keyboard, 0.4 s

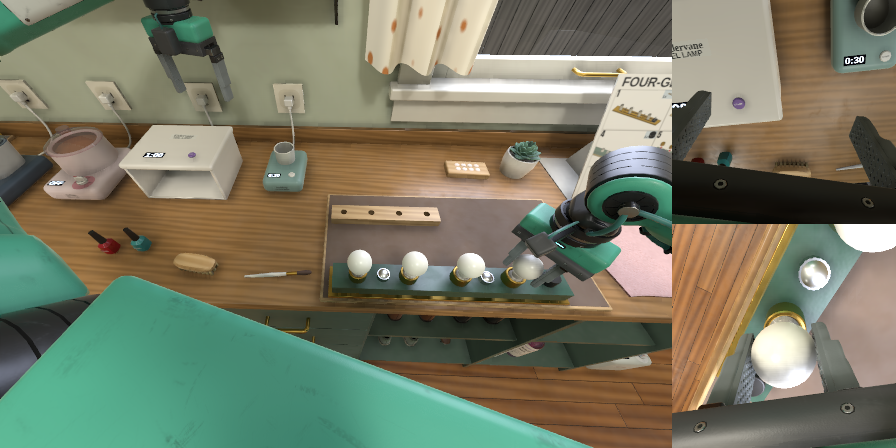R 343 411 214, 1 100 0, -59 0 81, 43. L -282 245 549, 0 100 0, 95 0 -32, 110. Base. Camera 1363, 0 79 61, 100 0 0

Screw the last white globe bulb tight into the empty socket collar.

R> e48 x9
